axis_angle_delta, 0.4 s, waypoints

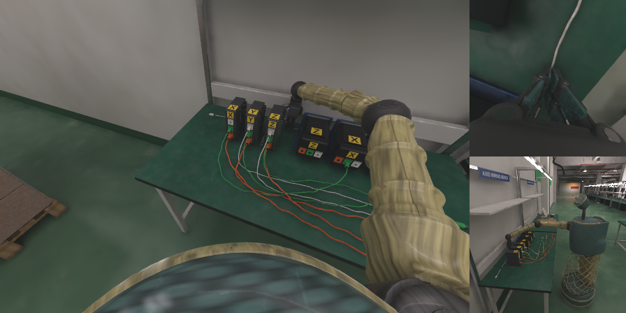R 950 -472 18, -5 2 -100, 93 -36 -5, 3. Base. Head -8 47. Camera 129 -12 673, 68 -9 -73, -14 -99 0

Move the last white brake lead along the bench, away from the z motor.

position: 0.0 0.0 1.5; rotation: -0.03 -0.70 -0.72 0.7; gripper: 0.0
base: 0.0 0.0 0.0
